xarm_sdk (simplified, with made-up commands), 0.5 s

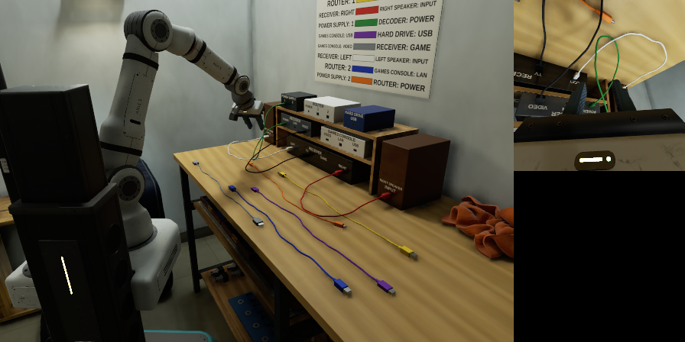R 584 -335 162, 53 -23 -81, 40 92 0, 42. Base. Camera -763 -423 491, 93 6 -36, 5 -100 -3
arm.set_servo_cartesian([583.6, -334.6, 162.0, 180.0, 35.6, 156.3])
arm.set_gripper_position(322)
base.move(0.0, 0.0, 0.0)

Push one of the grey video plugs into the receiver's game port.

arm.set_servo_cartesian([592.0, -227.5, 124.1, 180.2, 35.4, 179.4])
